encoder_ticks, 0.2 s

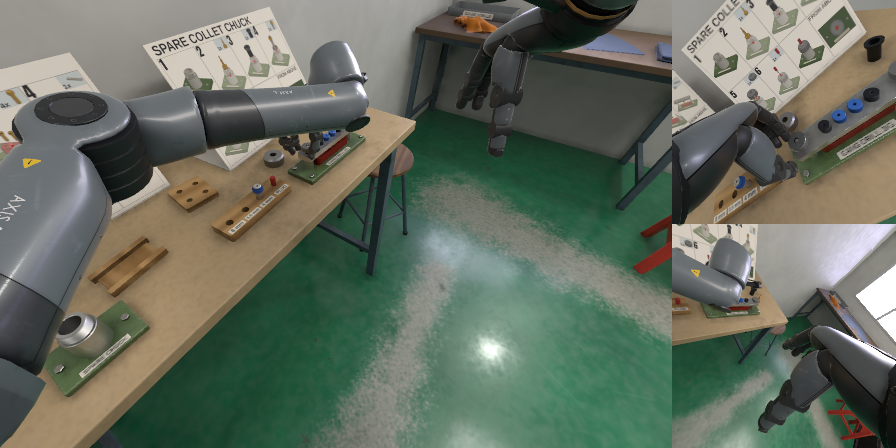R joints 72 72 -27 109 -103 102 -133, 498 -159 270, 0 0 -100, 100 0 0, 96, tips 17 -13 122, 29 106 123, 6 107 125, -18 107 121. L joints 92 35 -86 72 66 -96 114, 710 120 80, 1 -1 -100, -51 -86 0, 31, tips 16 -23 123, 26 -70 124, 6 -71 124, -13 -40 67. Torso joints 547. Base. Camera 130 6 452, 69 5 -73, 7 -100 0
2867,2862,1738,3292,874,3204,537,96,17,-13,122,29,106,123,6,107,125,-18,107,121,3089,2445,1075,2871,2799,955,3349,31,16,-23,123,26,-70,124,6,-71,124,-13,-40,67,547,0,0,2048

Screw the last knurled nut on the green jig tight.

2862,2865,1740,3290,875,3200,533,96,17,-13,122,29,106,124,6,107,125,-18,107,121,3104,2335,1069,2704,2801,974,3298,31,16,-24,123,25,-70,124,6,-70,124,-13,-40,67,547,0,0,2049
